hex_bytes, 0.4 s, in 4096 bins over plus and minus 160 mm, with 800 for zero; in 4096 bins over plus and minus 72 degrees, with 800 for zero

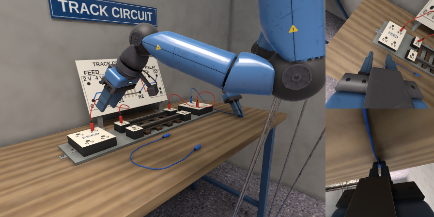R 404 317 1045, 29 83 -48, 86 -1 50, 12. L -168 133 573, -57 76 30, 46 0 89, 38. Base. Camera 342, -1 26 97, 100 4 0

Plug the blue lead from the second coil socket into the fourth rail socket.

6CB7F26467BA90D7CEFFF800800800800800800988800800800
